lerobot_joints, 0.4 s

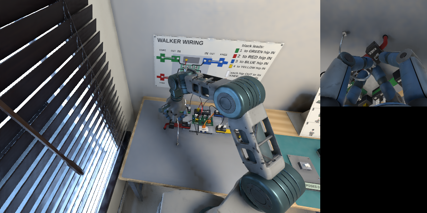R joints 39 -80 41 82 0 57 36, 535 199 133, 0 0 -100, 100 9 0, 2, tips 0 -14 156, 27 0 160, 0 7 154, -30 0 160. Torso joints 576. Base. Camera 17 179 804, 65 13 -75, 19 -98 0
{"j1.pos": 38.9, "j2.pos": -80.1, "j3.pos": 41.2, "j4.pos": 81.6, "j5.pos": 0.2, "j6.pos": 57.2, "j7.pos": 36.0, "grip.pos": 2, "thumb_x.pos": 0.0, "thumb_y.pos": -14.1, "thumb_z.pos": 155.9, "index_x.pos": 27.3, "index_y.pos": 0.0, "index_z.pos": 159.8, "middle_x.pos": 0.0, "middle_y.pos": 7.3, "middle_z.pos": 154.4, "ring_x.pos": -29.5, "ring_y.pos": 0.0, "ring_z.pos": 160.1, "t1.pos": 576.4, "forward.pos": 0.0, "left.pos": 0.0, "turn_left.pos": 0.0}

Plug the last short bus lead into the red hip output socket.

{"j1.pos": 44.1, "j2.pos": -79.8, "j3.pos": 38.2, "j4.pos": 85.9, "j5.pos": 0.2, "j6.pos": 55.9, "j7.pos": 31.2, "grip.pos": 0, "thumb_x.pos": 0.0, "thumb_y.pos": 4.9, "thumb_z.pos": 144.8, "index_x.pos": 27.4, "index_y.pos": 0.0, "index_z.pos": 159.8, "middle_x.pos": 0.0, "middle_y.pos": -19.4, "middle_z.pos": 133.6, "ring_x.pos": -45.2, "ring_y.pos": 0.0, "ring_z.pos": 161.6, "t1.pos": 576.4, "forward.pos": 0.0, "left.pos": 0.0, "turn_left.pos": 0.0}
